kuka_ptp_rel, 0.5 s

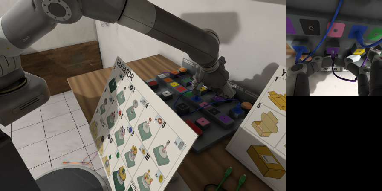R joints 81 56 35 73 -15 40 -140, 532 -627 940, 53 -13 -84, 36 93 8, 3, tips 0 -17 159, 30 93 177, 0 9 163, -30 93 177. Torso joints 755. Base. Camera -184 -755 1384, 69 47 -56, 54 -84 -4

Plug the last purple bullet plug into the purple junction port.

PTP_REL {A1 -0.44, A2 2.16, A3 1.54, A4 -3.12, A5 -3.18, A6 2.32, A7 -7.32}
GRIP(0.0)
SET_thumb({thumb_x 0.0, thumb_y -3.0, thumb_z 2.0})
SET_index({index_x 0.0, index_y 3.5, index_z -1.7})
SET_middle({middle_x 0.0, middle_y 4.0, middle_z 4.0})
SET_ring({ring_x 0.0, ring_y 3.7, ring_z -1.6})
